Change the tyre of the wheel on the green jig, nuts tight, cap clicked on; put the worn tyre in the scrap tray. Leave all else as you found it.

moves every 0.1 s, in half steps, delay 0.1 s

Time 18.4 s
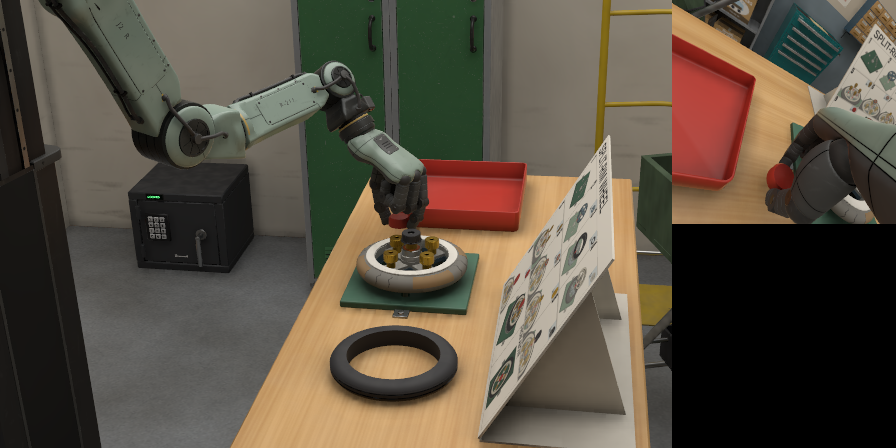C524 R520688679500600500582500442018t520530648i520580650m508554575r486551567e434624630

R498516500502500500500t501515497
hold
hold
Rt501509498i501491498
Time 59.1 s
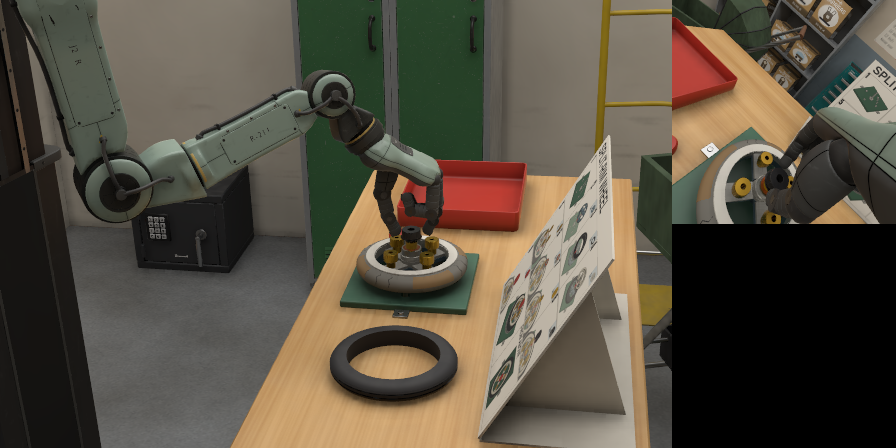C524 R523671639500600500600500494018t519530649i520582650m508552589r487548580e415633603

R500498500500534500500
R500500500500512500500
R500500500
hold
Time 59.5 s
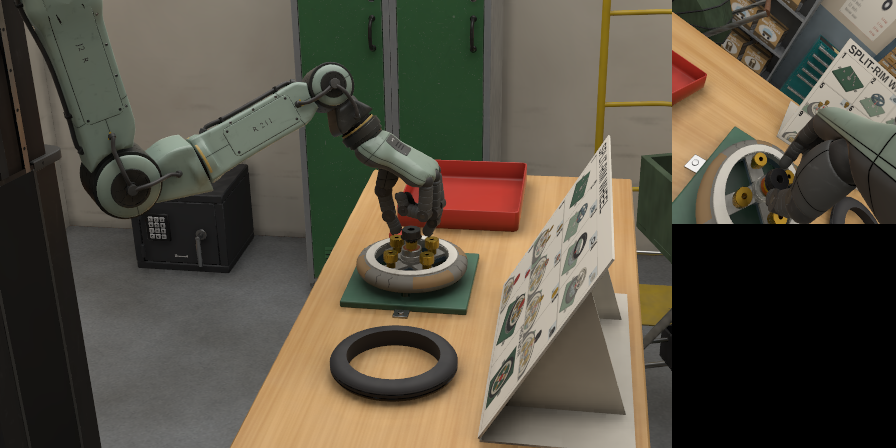C524 R523671639500600500596500472018t519530649i520582650m508552589r487548580e417632605

Rt500501500i500498500
Rt500504500i500495500
Ri500495500
Rt500504500i501494500
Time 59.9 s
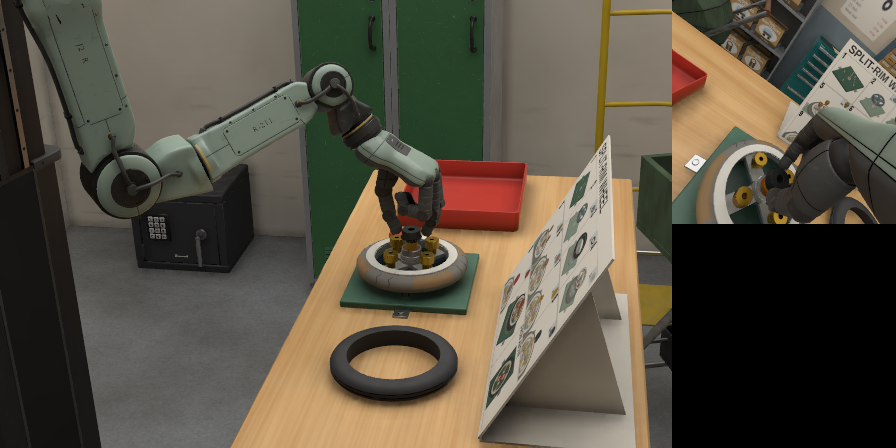C524 R523671639500600500596500473015t519532649i520579650m508552589r487548580e418632605

Rt500499500i501494500
Rt500501500i500498500
Rt501508498i501492497m500500499r500500498
Rt501516496i502486495m500500496r500500496
R500500500500496500500t502520495i503482494
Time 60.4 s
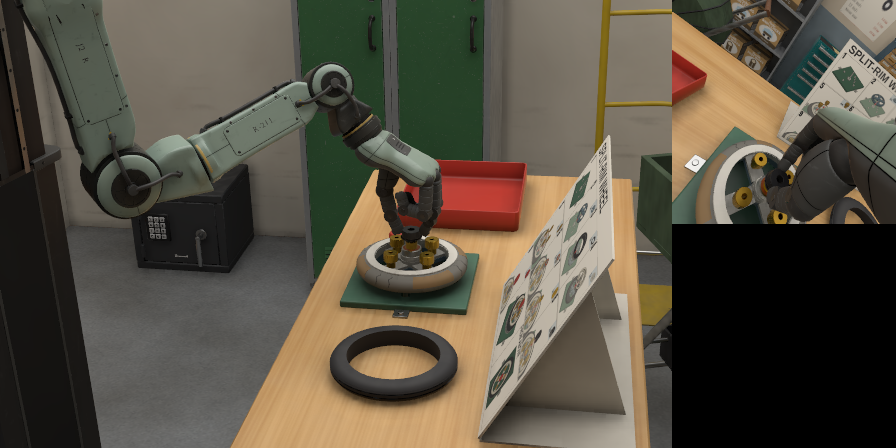C524 R523671639500600500596500473012t520533649i521576650m508552589r487549579e418632605

R500500500500474500500t502519495m500500496r500500496
R500500500500450500500m500500496r500500497
R500500500500440500500i503482494m500500496r500500497
R500500500500440500500m500500496r500500497
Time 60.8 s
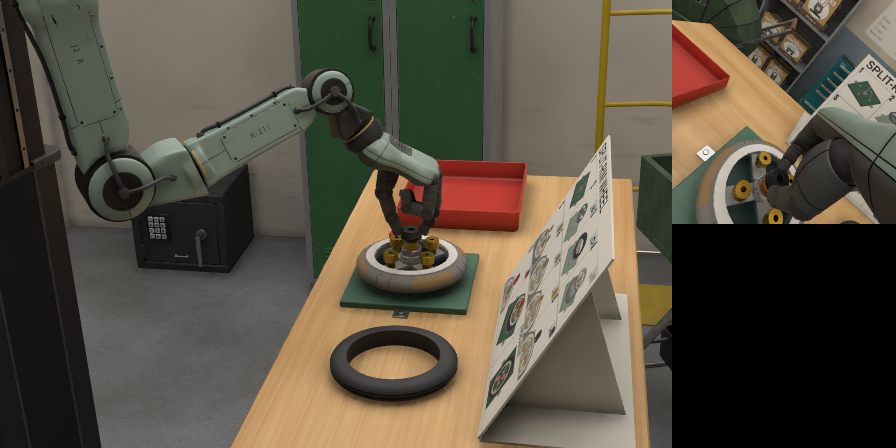C524 R523671639500600500600500498011t520534648i521576650m508553583r487549574e416633603

R500500500500440500500
R500500500502440500500m500500496r500501497
R500500500502440500500
R500500498500440500500m500500497r500501497
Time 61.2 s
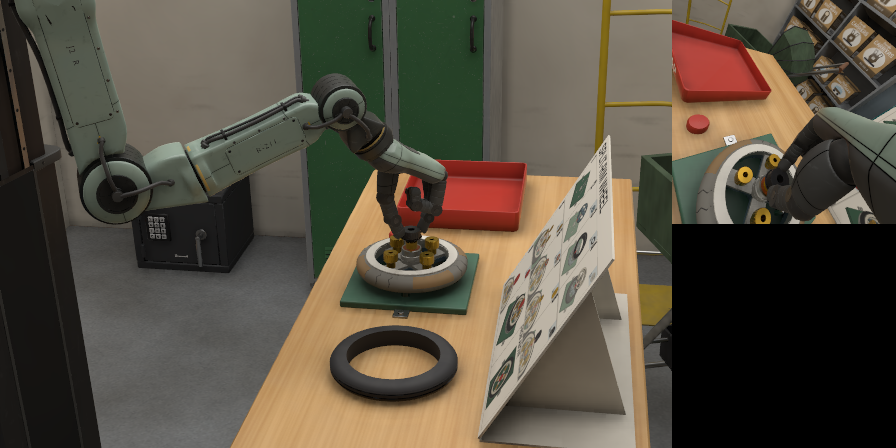C524 R523671639500600500591500542011t520534648i521575650m509553579r487549571e416633602

R500500498500438500500m500501498r500501498
R500500500500436500500
R500500500500430500500m500501499r500502499
R500500498500426502500
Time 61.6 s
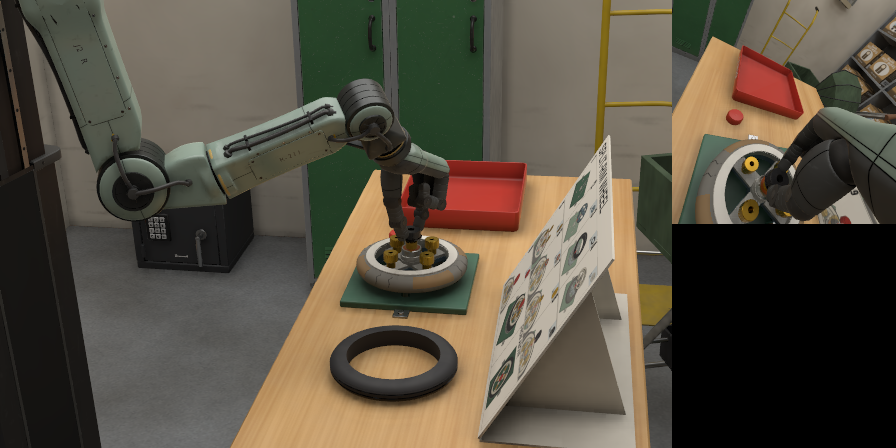C524 R523671639501600500561500579011t520534649i521575650m509554576r487550568e423632601

R500500498500424502500
R500500498500422502500
R500500498500422502500
R500500498500422502500
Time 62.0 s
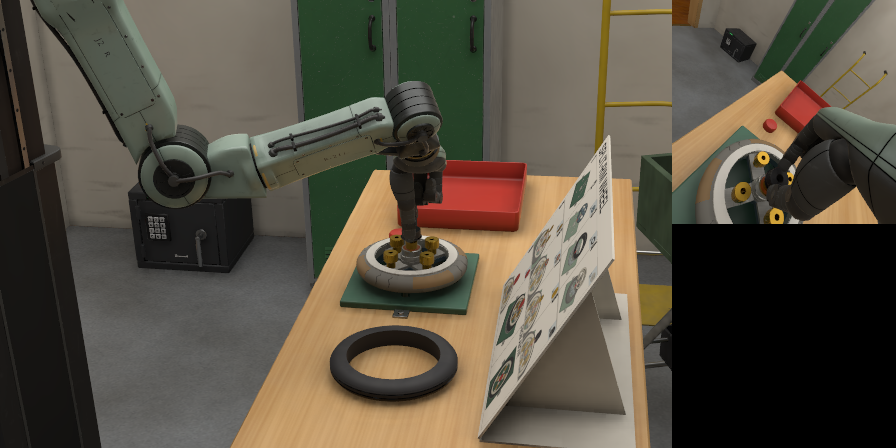C524 R523671639501600500508500600011t521535648i521576650m509554576r487552568e438628601

R502500498498422502500
R502500498498426502500
R500494498498452502500
R500488500498482502500t500518495
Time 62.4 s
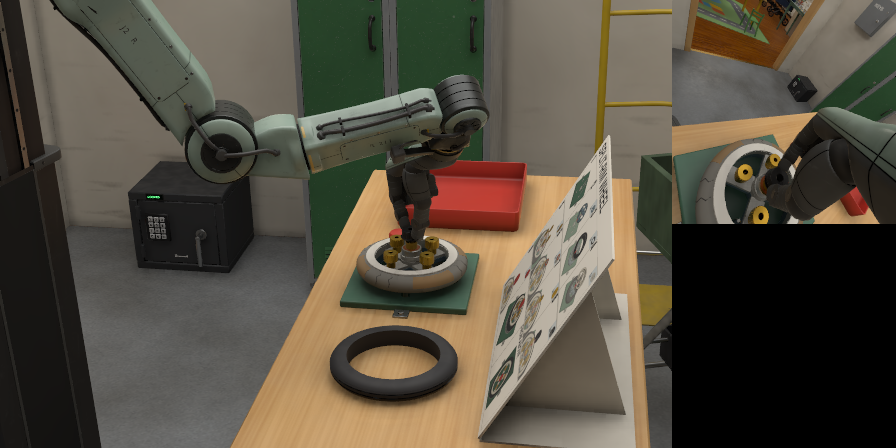C524 R523671639501600501454500589011t521535648i521576650m509554576r487552568e455620604

R500490498
hold
hold
hold
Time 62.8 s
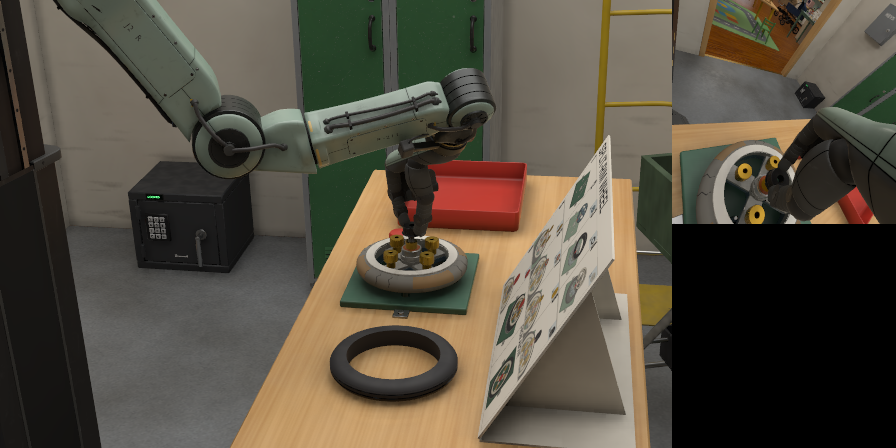C524 R523669639500600500451500587011t519535648i521576650m509554576r487552568e457619605

R506480511500508500500
R514462525500516500500
R527468550500524500500
R541486573500530500500
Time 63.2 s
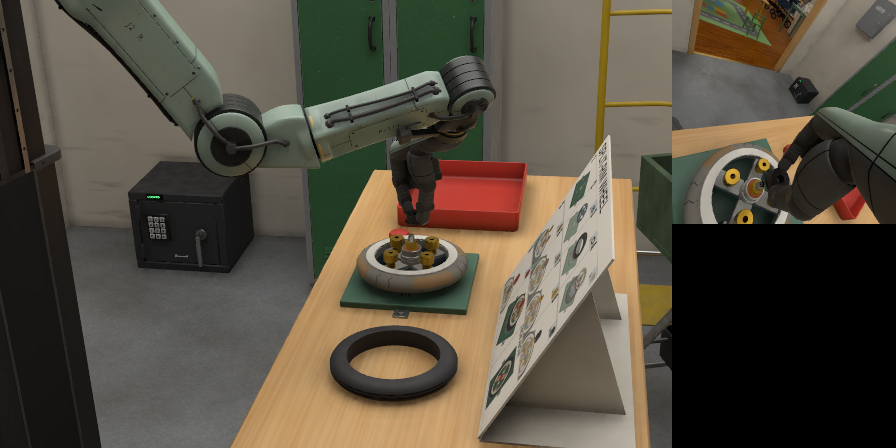C524 R525664643500600500459500591011t519535648i521576650m509554576r487552568e458618605

R547506582500530500500
R547524582502530500500
R544540578502530498500
R539550571500528498500
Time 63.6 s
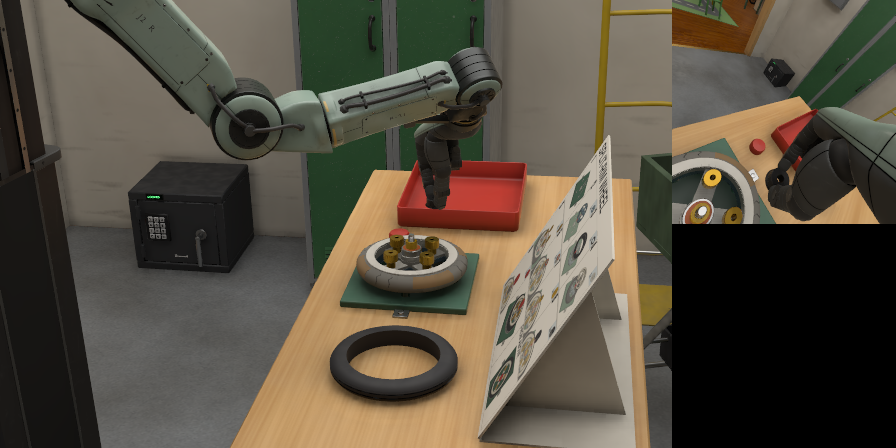C524 R535667661499600500481500598011t519535648i521576650m509554576r487552568e463614611

R533564561500526498500
R529574550501522496500
R518582532501518496500
R511576518503514496500
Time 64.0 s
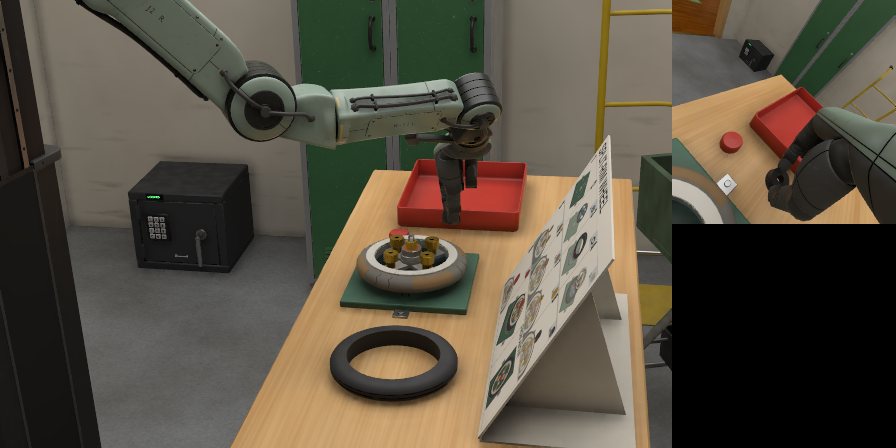C524 R542681673499600499498501600011t519535648i521576650m509554576r487552568e467610617

R503556507
R500530500500502498500
R498514498t504518495
hold
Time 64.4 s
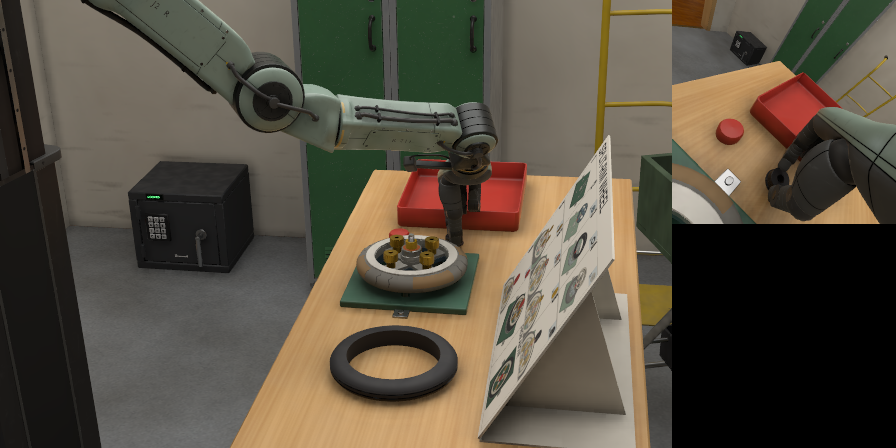C524 R543691675500600500503500600011t519535648i521576650m509554576r487552568e470607619

hold
Rt502514496i502486496
Rt500505499i501495499
Rt499500500i500501500
Rt500499500
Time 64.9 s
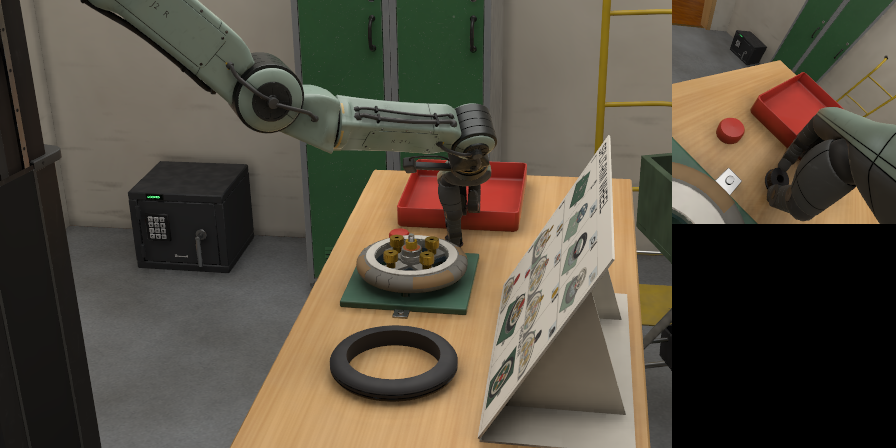C524 R543692675500600500503500600012t520534649i521576650m509554576r487552568e470607619

Rt500499500i500501500
hold
Rt500497500i500503500
Rt500493500i499507500m500499504r500499503
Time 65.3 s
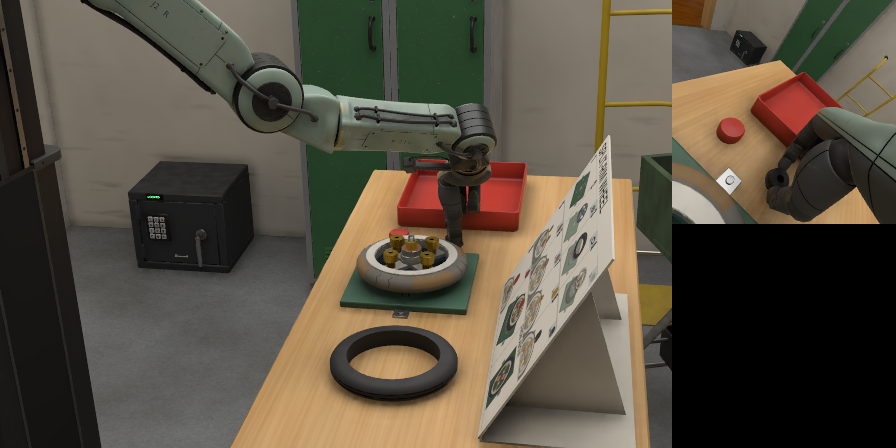C524 R543692675500600500503500600014t519532649i521578650m509554576r487552568e470607619

Rt500491500i498510500m500500507r500499506
Rt500494500i499508500m499500507r500499506
Rm499500507r500499507
Ri500501500m500500503r500498505
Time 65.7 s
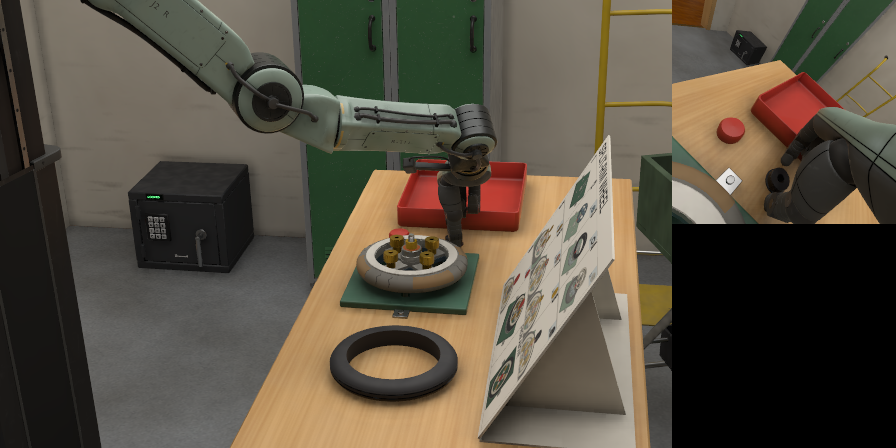C524 R543692675500600500503500600027t519524649i519588650m508554583r487551574e470607619

R500496500m500500503r500498505
R502476500m500500503
R498454500
R494438491500502500500m500500502
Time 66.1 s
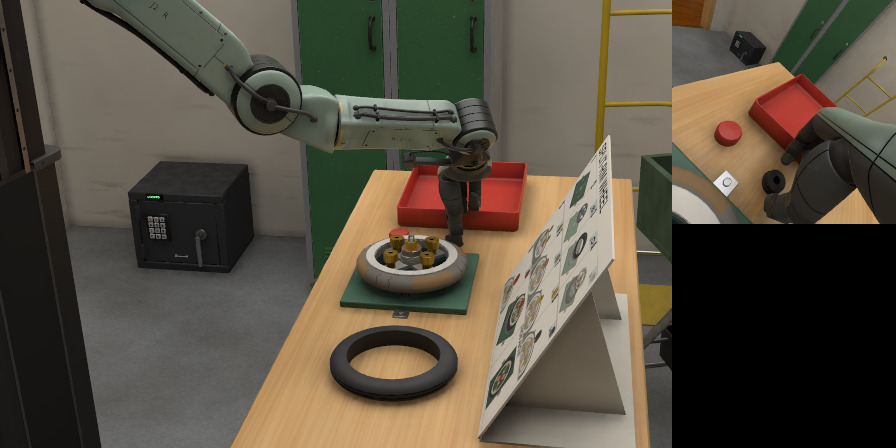C524 R544688675500600500503500600028t519524649i520589650m508553587r487548579e469608619

R489432484500504500500m500500502
R485430473500506500500
R477432461500506502500
R471434450500506502500
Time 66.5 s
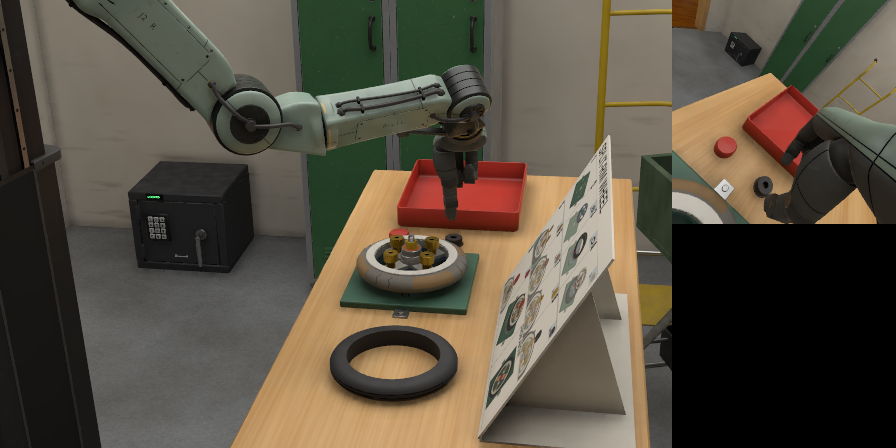C524 R541673670501600500507500600028t519524649i520589650m508553589r487548579e462614616

R465440438500508502500
R461446429500508502500
R456454422500510502500
R452470420500510502500
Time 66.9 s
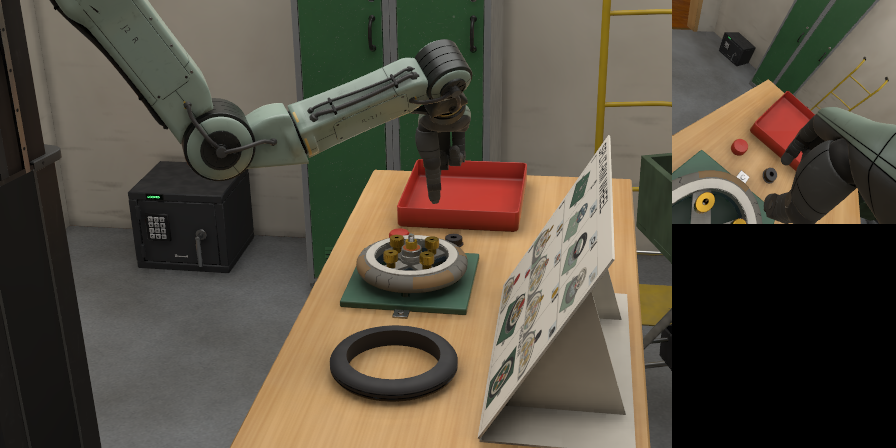C524 R533660656501600500513500599028t519524649i520589650m508553589r487548579e453621609

R453496418500512502500
R459524427500510502500
R476560457500506502500
R491584484498504502500
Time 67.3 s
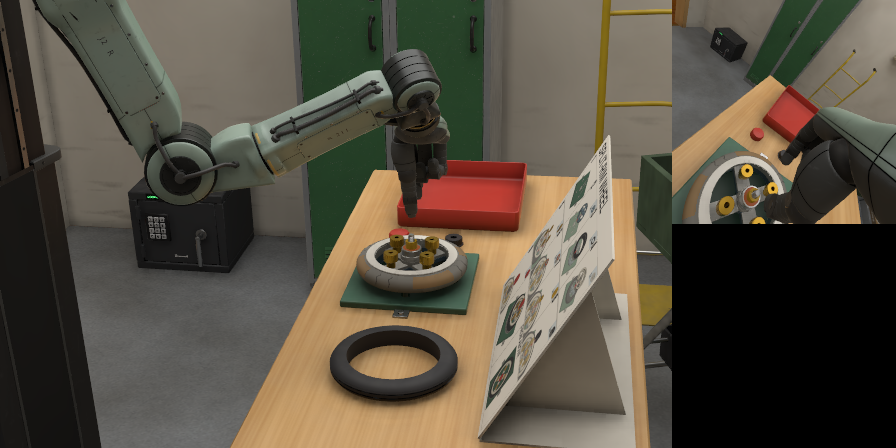C524 R524661640501600501521499598028t519524649i520589650m508553589r487548579e441627602

R498582498
R500564500
R500544500
R498526498
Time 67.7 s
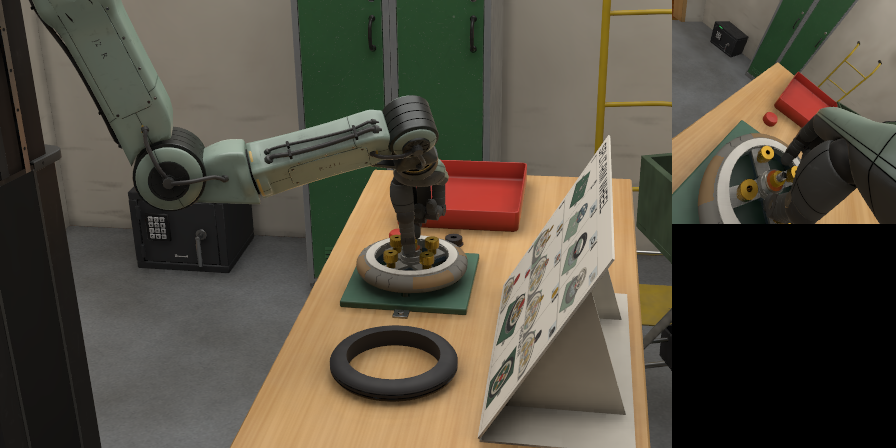C524 R523678639500600500522500598028t519524649i520589650m508553589r487548579e436628601

R498510500
R500502500
hold
hold
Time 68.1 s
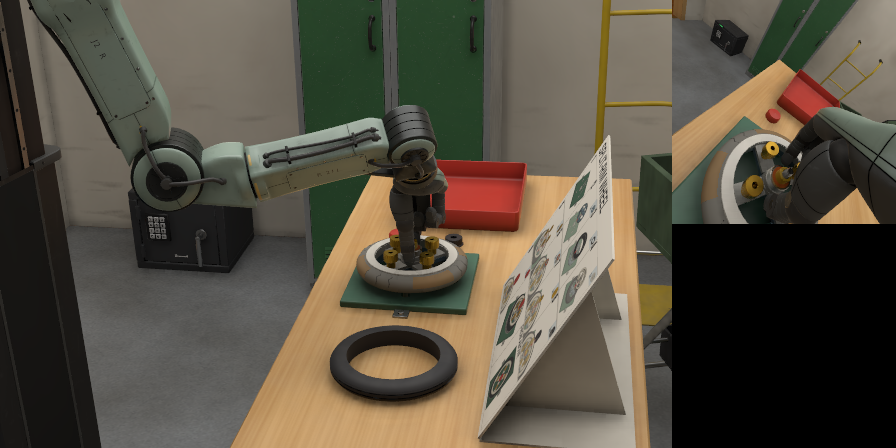C524 R523680639500600500522500598028t519524649i520589650m508553589r487548579e436628601

Rt500503500i500497500
Rt500505500i500494500
Rt500505500
Rt500504500i500494500
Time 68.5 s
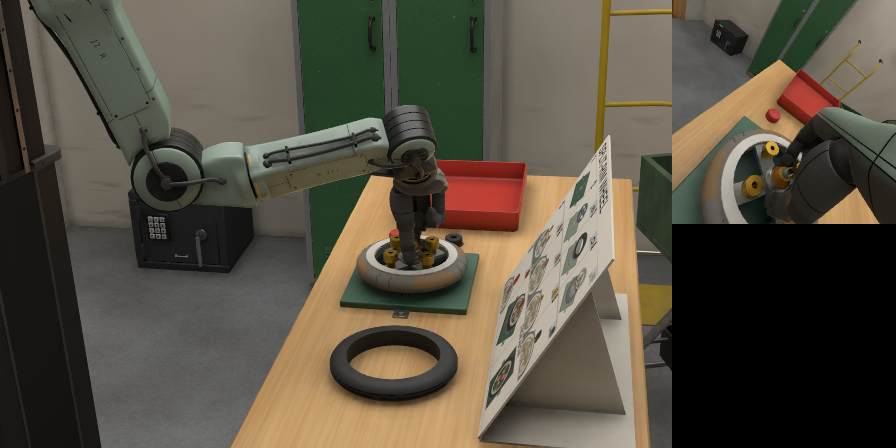C524 R523680639500600500522500598023t519527649i520585650m508553589r487548579e436628601

Rt500504500i501494500
Rt500504500i501494500
Rt500504500i501494500
Rt500502499i500496499
Rt501505499i501493498m500500498r500500498
